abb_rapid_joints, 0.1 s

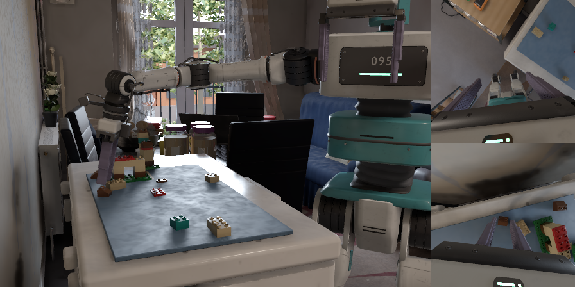R joints 66 78 -67 72 -104 81 58, 445 -647 62, 9 -19 -98, -90 -44 0, 39. L joints 122 9 -84 85 121 -103 81, 373 -15 339, 0 0 -100, 0 -100 0, 128. Torso joints 381. Base. Camera 1314 152 371, -87 -46 -19, -47 88 0
T_ROB_R: MoveAbsJ [65.8,78.5,-67.3,72.0,-104.2,80.8,57.7], vmax, fine, tool0;
T_ROB_R: g_MoveTo 38.6;
T_ROB_L: MoveAbsJ [122.0,8.8,-83.7,84.5,121.2,-102.9,81.2], vmax, fine, tool0;
T_ROB_L: g_MoveTo 128.0;
Set_torso [380.6];
Set_base [0.0,0.0,0.0];

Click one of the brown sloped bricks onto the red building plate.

T_ROB_R: MoveAbsJ [65.3,78.5,-67.4,72.2,-104.1,80.3,57.9], vmax, fine, tool0;
Set_base [0.0,0.1,0.0];
